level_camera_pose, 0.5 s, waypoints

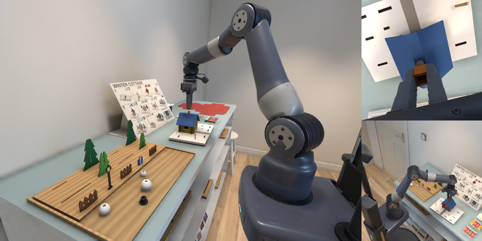R 50 196 894, 0 100 0, -32 0 -95, 16. Base. Camera 356, 1 30 95, 100 -3 0
R513549473500600500468500405016 B500500500

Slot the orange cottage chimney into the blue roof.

R513550474500600500468500405000
